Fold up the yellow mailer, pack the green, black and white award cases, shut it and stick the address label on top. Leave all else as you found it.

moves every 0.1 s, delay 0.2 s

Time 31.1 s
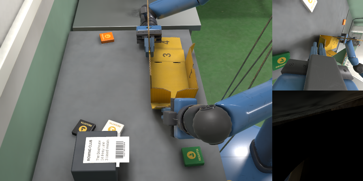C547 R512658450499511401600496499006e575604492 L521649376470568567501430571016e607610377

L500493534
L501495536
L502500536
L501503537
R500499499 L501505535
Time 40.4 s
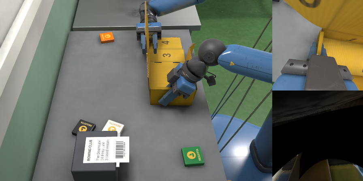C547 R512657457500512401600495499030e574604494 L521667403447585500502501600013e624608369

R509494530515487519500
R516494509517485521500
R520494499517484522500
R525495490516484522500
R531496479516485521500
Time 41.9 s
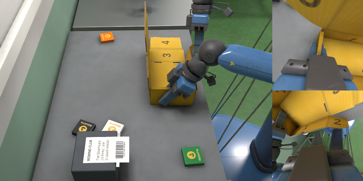C547 R554652443497593463524537590000e629607492 L521667403447585500502501600013e624608369

R490513481504493513500
R489504494
R491501499
R493501499
R494500499
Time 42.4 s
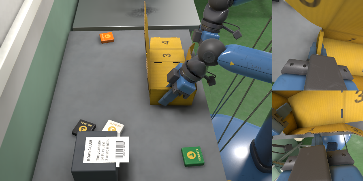C547 R552659433479593471501530595000e626606501 L521667403447585500502501600013e624608369

R495500500
hold
hold
L500502498496500502500
R497500500 L499502497494500503500
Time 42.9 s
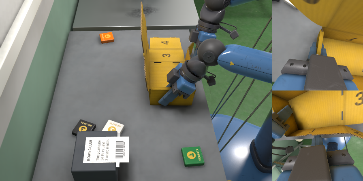C547 R550659433479593470501531595000e625607499 L521667402447585500501501600013e624608369

L499502496492500503500
L499502495491500502500
L500502495492500502500
hold
hold
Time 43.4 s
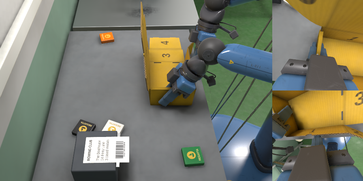C547 R550659433479593470501531595000e625607499 L521667402447585497502505600014e623609369

R497500499
R496500499 L499503497
R495500500
R494500500
hold
hold
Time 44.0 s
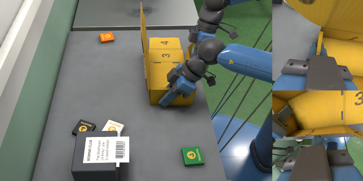C547 R549659433480593470501530595000e625607499 L521667402447585496502506600014e623609369

hold
R497499499 L500503500498500502500
R498499499 L500503501502500502500
R499499500 L501503502504500502500
L501503502504500502500
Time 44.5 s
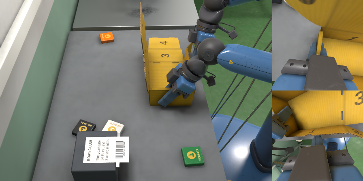C547 R549659433480593470501531595000e625607499 L521667402447585498502503600013e623609369

hold
hold
hold
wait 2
R499500500 L501503499498501502500
L500503497495501502500
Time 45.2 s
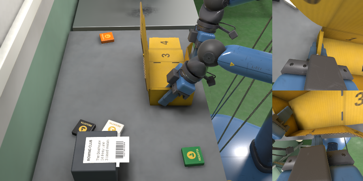C547 R549659433479593470501531595000e625607499 L521667402447585501501500600013e624608369

R505497502
R510493506499501498536
R510487516494505489500
R507481526489510479500
R502480530487513476500
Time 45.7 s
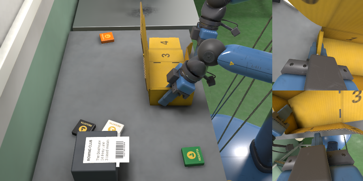C547 R552657436482593469504532595000e627607500 L521667402447585499502502600013e624608369

R490485531486514477500
R480489531486515479500
R471495532485515479500
R463502533483516479500
R457507532482517479500 L500502497497500502500
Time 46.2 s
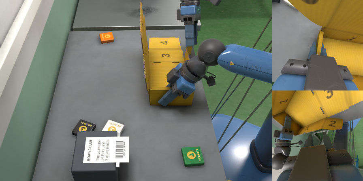C547 R547648452509584446544546577036e624609486 L521667402447585499502502600013e624608369

R455510530482517479500
R458509527484516479500
R464507523486515478500
R468506519487514478500
R474506511488513480500 L500502498
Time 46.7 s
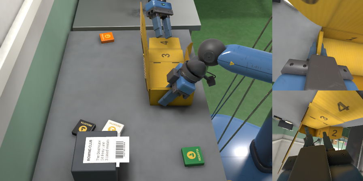C547 R524652469516554418582540542036e592609489 L521667402447585499501502600013e624608369

R481507504488512481500
R483508501487512481500
R488507489487513481500
R495506471487513481500
R500506458490510485500
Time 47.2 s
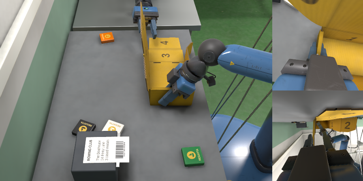C547 R511655473510525404599511513036e570601501 L521667402447585499501502600013e624608369

R501505455494506491464
R501504463497503496500
R501503475
R500502486500501500500
hold
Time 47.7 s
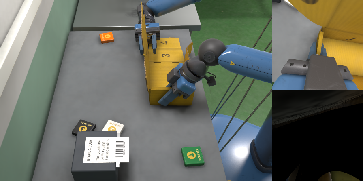C547 R511658453501511401600491500034e571602495 L521667402446584499501502600013e624608369

R500500499500500500500
hold
R502501499500500503500
R503501499500500507500
R503500499500499509500
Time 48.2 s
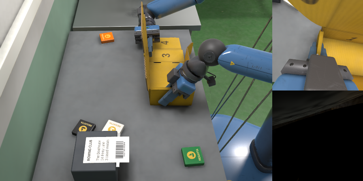C547 R510658450500511401600491499007e572603493 L521667402446584499502502600013e624608369

R503500499500499509500
R502500499500500507500
R501501499500500505500
R501501499
L500503498497500501500
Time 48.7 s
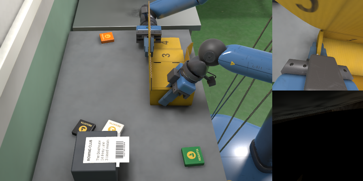C547 R511658450499511401600501499007e574604493 L521667402446584499502502600013e624608369

hold
L500503498497500501507
L500504498
L500505498496500502500
L500507497495500502500
L500509497494500502500
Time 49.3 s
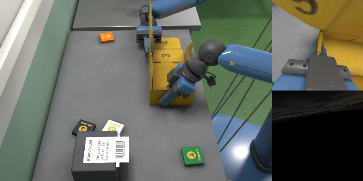C547 R512658450499511401600502499007e574604493 L521667402447585499502502600013e624608369

L500512497496500502507
L500514497
L500515498497500501507
L500517497
hold
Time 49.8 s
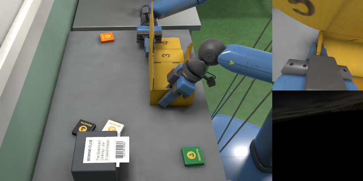C547 R512658450499511401600503499006e574604493 L521668402446584497502505600015e623608369

hold
L500515498498499502500
hold
hold
R499500500500500501524 L499512498500499502490
L499510499501499502500
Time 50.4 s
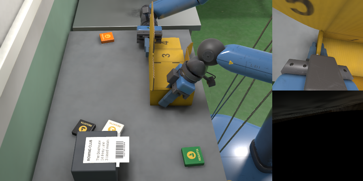C547 R512658450499511401600503499006e574604493 L521668402447585497502505600015e623609369

L499507500501500503500
R499500503 L499505500502500503500
R499498521
R499495541501500501470 L499504500
R498493552508501502500 L499503500
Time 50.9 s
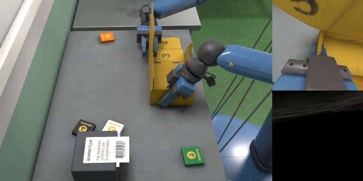C547 R512658452499511401600503499030e574604493 L521668402448585500501501600013e623609369

R496495550516502504500 L499502499
R492504528525502507500
R488514504532503509500 L499502499
R485517493533504509500
R487513487521504506500
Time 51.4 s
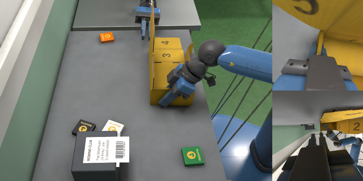C547 R509658473494539408599513498008e579605497 L521668402447585500502501600013e624608369

R493509482507502503500
R509506490
R526502501502499502500
R531500501512491514500
R529501495524481528500
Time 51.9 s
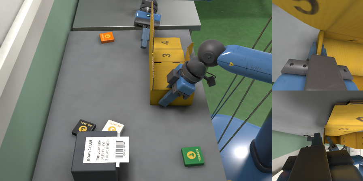C547 R508663468486561422598521499000e589608490 L521668402448585500502501600013e624608369

R525502488532475533500
R522502483535472532500
R516502479536469528500
R510501476537469524500
R504501475537469519500
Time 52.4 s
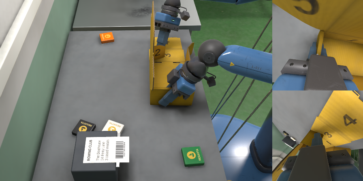C547 R523664462474584453565551557000e615610483 L521668402447585500502501600013e624608369

R498501475536470515500
R493501476532474510500
R490501479525480506500
R486500482515489503500
R483500485505496501500
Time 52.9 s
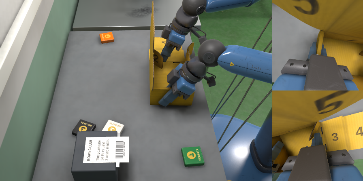C547 R523664449461592495508508599000e617609490 L521668402447585500502501600013e624608369

R487500491
R496499498
R504488505500500498500
R510475510500500496500
R524473513497499492500
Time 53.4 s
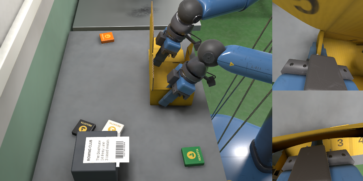C547 R518664444460592501501500600000e609610486 L521668402447585500501501600013e624608369

R539479514495498488500
R547484514495497488500
R550486513495497488500
R550495513495497489500
R549507513496498491500
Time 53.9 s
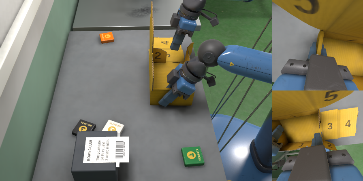C547 R536651451476597493497506600000e618609491 L521668402447585500501501600013e624608369

R542522512498502495500
R532535511500505498500
R513529513502504498500
R494513516502501496500
R480504519502500495500
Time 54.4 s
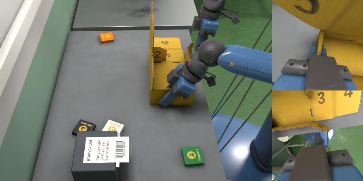C547 R558661459487599490501510599000e636604500 L521668402447585500501501600013e624608369

R473501521503500496500
R470500514503499496500
R471500503503499495500
R474499490503500495500
R478499481502500496500
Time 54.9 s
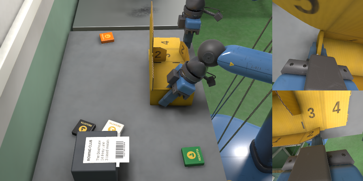C547 R546663467495600494501506600000e628607490 L521668402447585500501501600013e624608369

R476500476503500498500
R472500474504500499500
R483500475
R498500476
R510500479
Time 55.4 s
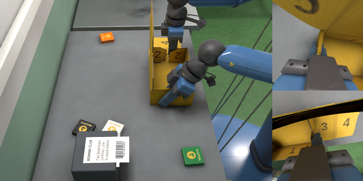C547 R532663456500600500501500600000e608610485 L521668402447585500501501600013e624608369

R515499482
R517500486500500500500
R517500490
R511500494
hold
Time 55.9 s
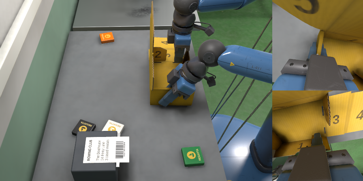C547 R539663446500600500501500600000e607610485 L521668402447585500502501600013e624608369

R491501506497500501500
R478501516494500503500
R484500527491501505500
R498500537487501507500
R500501544485503506500
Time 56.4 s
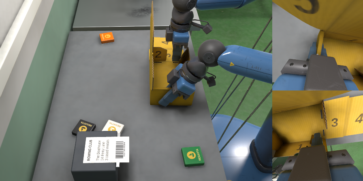C547 R535663450497600494501506600000e608610486 L521668402447585500502501600013e624608369

R491501547485505503500
R484501549484505503500
R481502551484505505500
R481501553485504508500
R482499553485503510500
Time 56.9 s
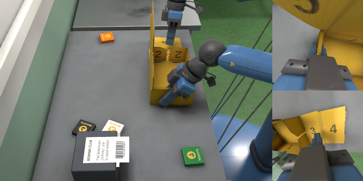C547 R531663475487593465506536593000e618609484 L521668402447585500502501600013e624608369

R485498547487502511500
R488498538491501510500
R492499523495501507500
R496499509
R499500501500500500500
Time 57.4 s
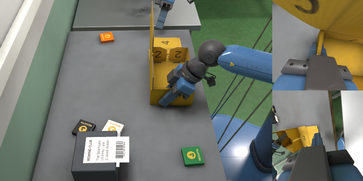C547 R522663500469578445501558581000e606610485 L521668402447585500502501600013e624608369

hold
hold
R501503499 L499502499501500502500
R502508497499501500500 L499501498504500502500
R502511495497501500500 L499501498506500502500
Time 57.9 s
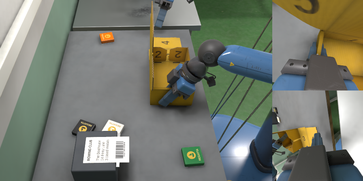C547 R522663501468577444501559581000e604610486 L521668402447585500502501600013e624608369

R501512493496500500500 L499500498505500502500
R500509487493500500500 L499500499503500502500
R499504478489500500500
R499495479491500500500
R500486486 L499501500498501502500
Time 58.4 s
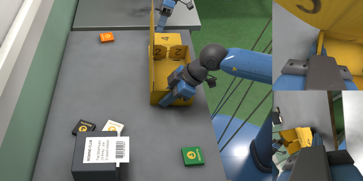C547 R523668496468571437501566575000e605610486 L521668402447584506501493600013e626608369

R501475488 L499502501496501502500
R500464488500500500540 L499502500496500502500
R499462482500500500540 L499502500496500502500
R499467475499500500540 L499503500496500501500
R499479476499500500540 L499503500497500501500
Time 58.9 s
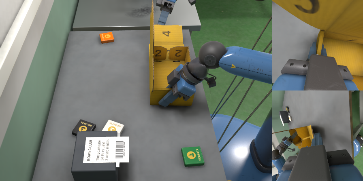C547 R523655487468568434502570571000e608610483 L521668402446584502501498600013e625608369

R499493482500500500540
R499497478500500500530
R499493469
R499494464
R499499464
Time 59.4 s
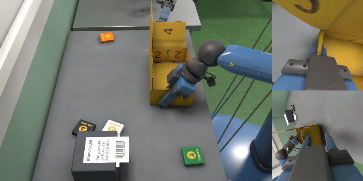C547 R522647474468568434502570571050e614610481 L521668402447585500502501600013e624608369

R499502464
R499504464
R499509473
R500515487501499500500
R500516494511501502500
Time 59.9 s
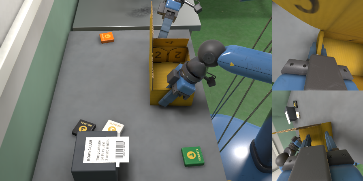C547 R522647454468568434502570571050e620609483 L521668402447585500502501600013e624608369

R500514496524504504500
R500511497531505508500 L499501500499500503500
R500511497532505511500
R500513498530504512500 L499502500
R499516498529503512500
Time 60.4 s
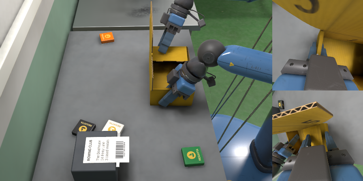C547 R522655451458583464502540592050e624608487 L521668402447585500502501600013e624608369

R499516499522502510500
R499514500514501507476
R498514504507500501500
R497513509502500496460
R497510513502500496460
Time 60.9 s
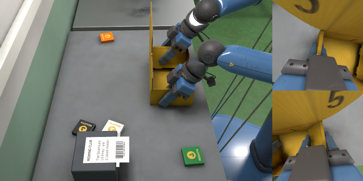C547 R522662450442581500502501600051e622608495 L521668402448585500502501600013e624608369

R498507513504500498460
R499507510
R500509509504501499500
hold
hold
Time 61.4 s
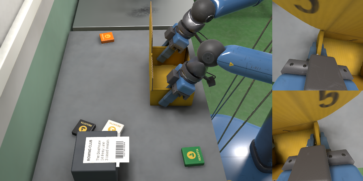C547 R521665454444583500501501600020e622608494 L521668402448585500501501600013e623608369

R500511504504501498500
R500512503503501498509
R500513503502501498500
R500514503
R500515503504501498500
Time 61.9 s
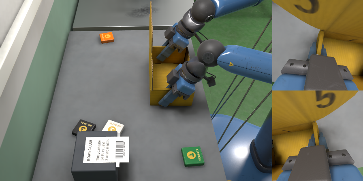C547 R521665454444583501501500600014e622608494 L521668402448585500501501600013e623608369

R500516504506501498500
R497508504508500500500
R497510506510500500500
R497512506508501501500
R497514505
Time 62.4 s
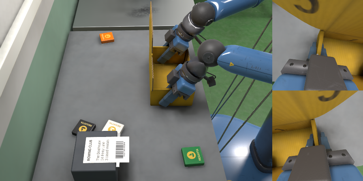C547 R522667455446584507501492600025e621609494 L521668402448585500501501600013e623609369

R497515505
hold
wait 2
R497514505502502501500
R497514504500502502500
R497513503499502502500
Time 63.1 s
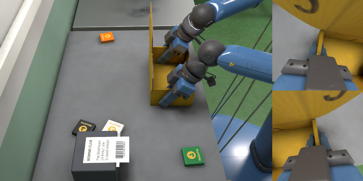C547 R522668455447584510500489599025e619609493 L521668402448585500501501600013e623608369

R497513502498502502500
R496512503498502503500
hold
hold
R496508503501501503496
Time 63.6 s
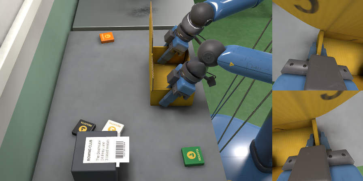C547 R522668455448585505500494600024e620609493 L521668402448585500501501600013e623609369

R496503502
R496501502502501503500
R496500503
R497500503501501502496
R497501502
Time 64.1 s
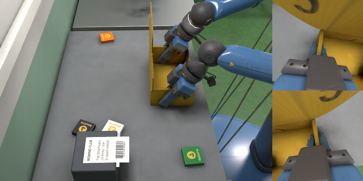C547 R522667455447585506501493600021e620609493 L521668402448585500501501600013e623609369

R497502502501501501496
R497502502501500501500
R497504502501500501496
R497507502
R497509502501500501506
